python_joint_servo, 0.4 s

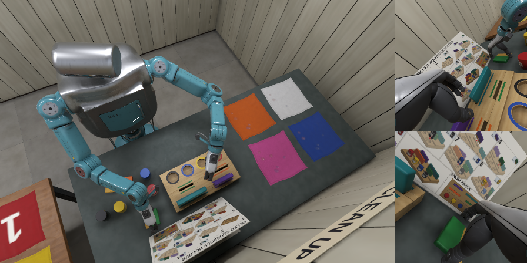R joints 52 4 -41 70 4 -77 47, 629 -85 835, 0 1 -100, 99 -16 0, 96, tips 15 -10 123, 21 101 126, 4 103 126. L joints 56 47 -35 97 67 -69 3, 576 241 980, 5 -14 -99, -86 49 -11, 44, tips 15 -18 124, 21 -76 126, 5 -76 125. Torso joints 294. Base. Camera 761 25 2016, -34 24 -91, 48 88 6
right.servo_j([0.914, 0.069, -0.722, 1.223, 0.078, -1.343, 0.821])
right.gripper.move(0.096)
right.move_thumb(0.015, -0.010, 0.123)
right.move_index(0.021, 0.101, 0.126)
right.move_middle(0.004, 0.103, 0.126)
left.servo_j([0.976, 0.812, -0.612, 1.698, 1.162, -1.207, 0.060])
left.gripper.move(0.044)
left.move_thumb(0.015, -0.018, 0.124)
left.move_index(0.021, -0.076, 0.126)
left.move_middle(0.005, -0.076, 0.125)
torso.move(0.294)
base.move(0.000, 0.000, 0.000)

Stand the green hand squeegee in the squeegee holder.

right.servo_j([0.906, 0.064, -0.726, 1.199, 0.069, -1.315, 0.826])
right.move_index(0.021, 0.103, 0.125)
right.move_middle(0.004, 0.103, 0.125)
left.servo_j([0.974, 0.799, -0.591, 1.809, 1.313, -1.219, -0.090])
left.move_index(0.021, -0.076, 0.125)
